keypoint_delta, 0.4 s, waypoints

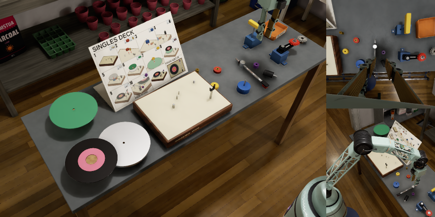R 505 971 1300, 1 100 -1, 90 -1 44, 39. Camera 1207, 1 76 64, 100 -1 0

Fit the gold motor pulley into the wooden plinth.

R360563495498501513498501490
